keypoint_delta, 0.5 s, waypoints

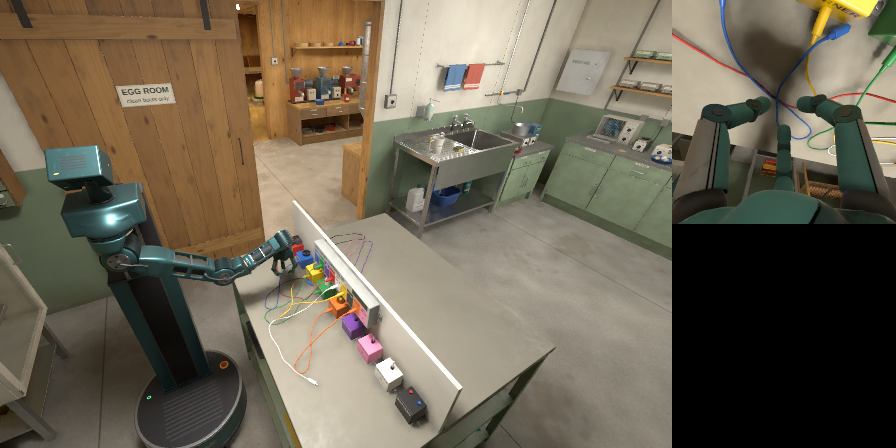R -210 981 1061, 0 100 0, 31 0 -95, 37, tips 0 -27 152, 23 13 153, -23 13 152. Base. Camera 1943, 2 56 83, 100 -3 0

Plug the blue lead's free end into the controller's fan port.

R511575507501501495498500504t500500500i500500500m499500500 B500500500
